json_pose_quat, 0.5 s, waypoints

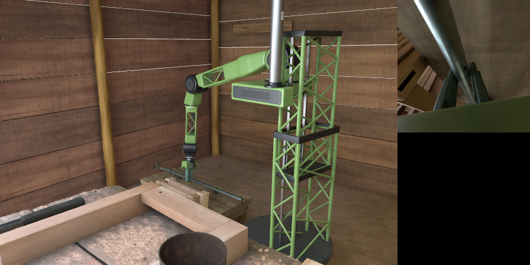R 744 108 361, -32 32 -89, 11 -92 -37, 24. Base. Camera -998 1293 1260, 78 -57 -25, -60 -80 -2
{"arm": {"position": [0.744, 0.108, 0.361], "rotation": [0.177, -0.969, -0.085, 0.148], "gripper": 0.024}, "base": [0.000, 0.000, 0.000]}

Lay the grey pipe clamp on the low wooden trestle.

{"arm": {"position": [0.742, 0.121, 0.349], "rotation": [0.149, -0.974, -0.082, 0.148], "gripper": 0.000}}
